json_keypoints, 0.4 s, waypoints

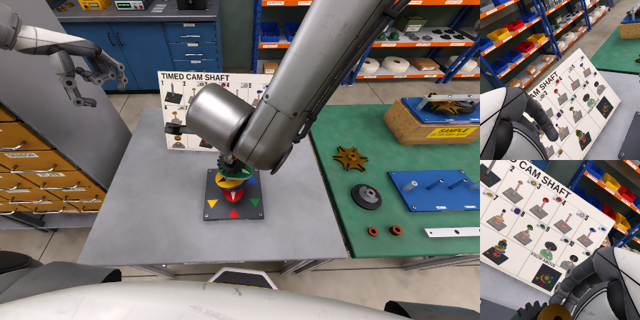R 436 62 235, 0 1 -100, 99 -12 -1, 34, tips 14 24 134, 26 73 135, 8 74 135, -11 47 60. L 459 335 367, -11 -20 -97, -89 46 1, 34, tips 14 -16 125, 16 -86 126, 7 -47 80, -11 -44 71. Base. Head 6 53. Camera 127 10 615, 60 6 -80, 10 -100 0
{"right": {"points": [436.0, 60.8, 355.1, 409.0, 65.6, 235.2, 462.2, 59.0, 235.0], "thumb": [14.2, 23.8, 133.7], "index": [25.9, 73.0, 134.9], "middle": [7.5, 74.2, 135.2], "ring": [-10.9, 46.8, 60.2]}, "left": {"points": [471.9, 359.4, 484.0, 434.8, 347.8, 367.3, 482.7, 323.0, 367.1], "thumb": [13.8, -16.3, 124.8], "index": [16.2, -85.7, 126.3], "middle": [6.9, -47.3, 79.9], "ring": [-10.6, -43.7, 71.4]}, "base": [0.0, 0.0, 0.000], "head": [0.097, 0.926]}

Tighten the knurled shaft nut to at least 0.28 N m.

{"right": {"points": [435.7, 61.7, 355.5, 423.8, 77.4, 235.5, 448.2, 46.8, 235.5], "thumb": [17.1, 53.2, 124.7], "index": [23.5, 59.7, 131.1], "middle": [6.2, 59.3, 129.4], "ring": [-10.9, 46.2, 60.3]}, "left": {"points": [472.8, 359.5, 484.3, 435.8, 347.9, 367.7, 483.1, 322.5, 367.5], "thumb": [13.3, -16.6, 125.0], "index": [16.3, -85.8, 127.0], "middle": [6.9, -47.3, 79.8], "ring": [-10.6, -43.7, 71.5]}}
